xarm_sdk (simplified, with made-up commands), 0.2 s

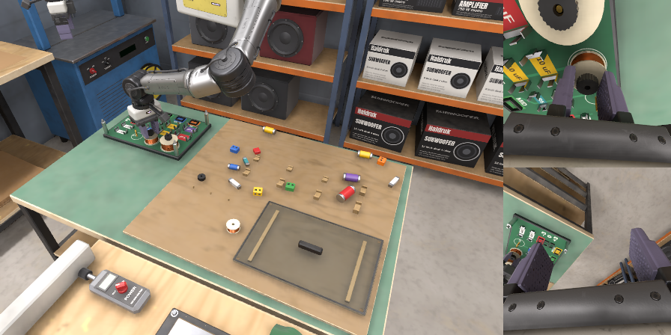R 420 -360 298, 0 1 -100, -57 -82 -1, 94. L 457 52 58, 0 0 -100, 98 -22 0, 29. Base. Camera 1029 918 744, -60 -46 -66, -60 80 0
right.set_servo_cartesian([419.9, -360.2, 297.6, -179.7, 0.2, -34.4])
right.set_gripper_position(850)
left.set_servo_cartesian([456.7, 51.9, 58.0, 180.0, 0.0, 77.3])
left.set_gripper_position(265)
base.move(0.0, 0.0, 0.0)

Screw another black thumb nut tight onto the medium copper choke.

right.set_servo_cartesian([419.6, -360.2, 297.4, -179.7, 0.2, -34.4])
left.set_servo_cartesian([456.7, 52.1, 57.7, 179.9, 0.1, 79.9])
left.set_gripper_position(2)
base.move(0.1, -0.3, 0.0)
